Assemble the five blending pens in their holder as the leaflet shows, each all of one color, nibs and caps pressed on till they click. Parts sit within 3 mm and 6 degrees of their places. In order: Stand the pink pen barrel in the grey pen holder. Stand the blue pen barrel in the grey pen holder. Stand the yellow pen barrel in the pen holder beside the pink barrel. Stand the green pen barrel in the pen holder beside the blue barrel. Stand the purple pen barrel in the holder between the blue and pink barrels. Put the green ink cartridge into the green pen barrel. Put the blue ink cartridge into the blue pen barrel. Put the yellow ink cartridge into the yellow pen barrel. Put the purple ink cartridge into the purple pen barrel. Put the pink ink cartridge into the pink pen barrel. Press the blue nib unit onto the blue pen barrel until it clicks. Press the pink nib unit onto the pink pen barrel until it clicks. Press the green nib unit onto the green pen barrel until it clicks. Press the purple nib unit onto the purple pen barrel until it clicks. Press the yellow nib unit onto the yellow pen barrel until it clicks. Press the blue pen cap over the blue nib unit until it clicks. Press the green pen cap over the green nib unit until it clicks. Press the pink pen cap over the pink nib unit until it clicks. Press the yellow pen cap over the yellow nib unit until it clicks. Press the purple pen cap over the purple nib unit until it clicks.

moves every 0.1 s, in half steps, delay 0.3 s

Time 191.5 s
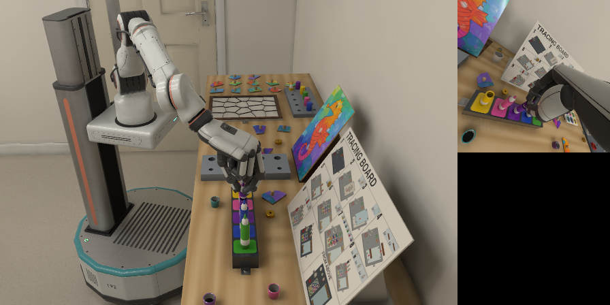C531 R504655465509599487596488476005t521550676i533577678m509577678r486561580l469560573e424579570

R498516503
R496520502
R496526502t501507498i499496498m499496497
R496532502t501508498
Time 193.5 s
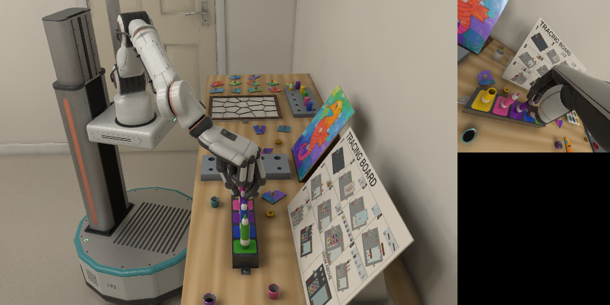C531 R504659465509599487596488476017t520546675i534585678m509584678r486560582l469559574e424579570

R500470504m500499500r500500503l501498504
R500474504t500502500i500499500r500500503l500500503
R499482502
Rr500501502
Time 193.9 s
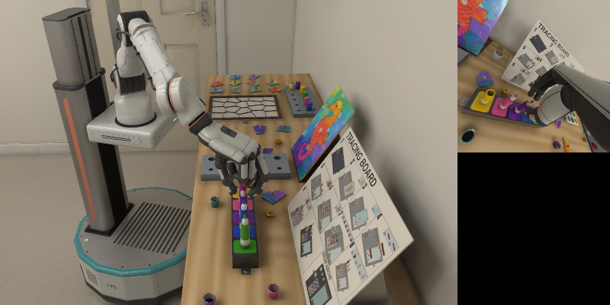C531 R504656465509599487596488476030t521540676i534592678m509592678r486555589l470556582e424579570

Rr500501502
hold
R500496504r500501502
R501484510
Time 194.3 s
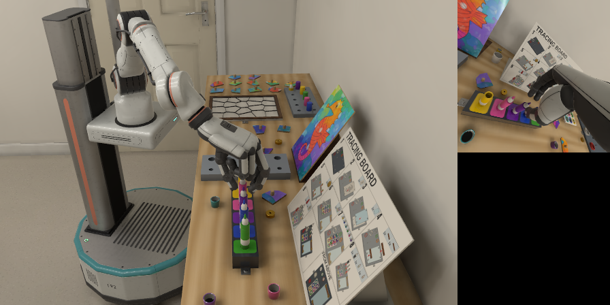C531 R504653465509599487596488476029t521542676i534591678m509592678r486556592l469556584e424578570

R503470521
R511458550
R520460578
R526468601501502503500
R529480612502506501500
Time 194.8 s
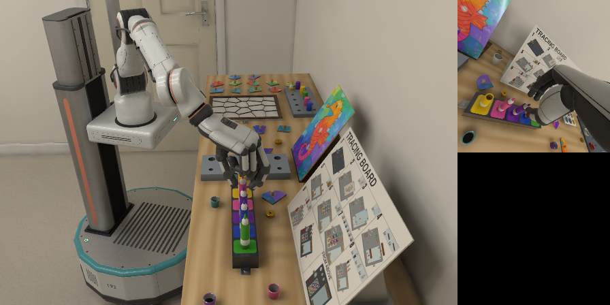C531 R504650467509599487596488476029t521541676i534591678m509592678r486557594l469556584e424577572

R530490618502508501500
R528494617502508501500
R528498617502508501500
R528498617504508500500
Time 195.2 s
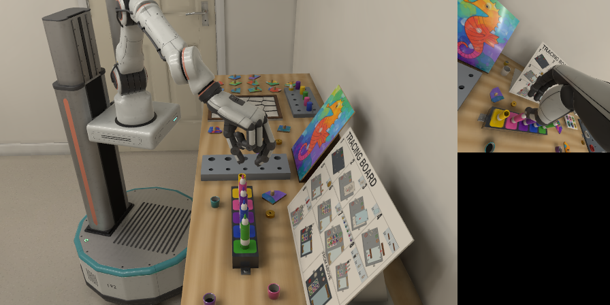C531 R510644487508599487596488473029t521542676i534591678m509592678r486557594l469556584e422565587

R530498615504510500500
R531498616503510502500
R530498618503512502500
R530498615503512499500
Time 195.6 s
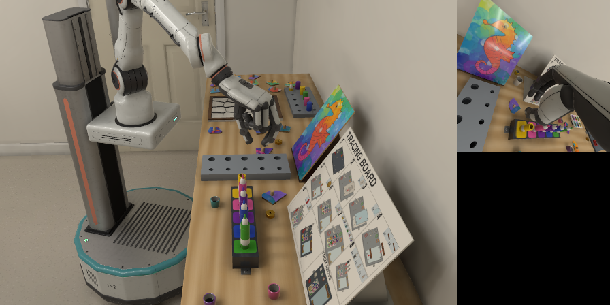C531 R516644512507599487594489467029t521542676i534591678m509592678r486557594l469556584e417557605

R530498615503512499500
R528500617504514500500
R529500612504514500500
R530500611504514500500
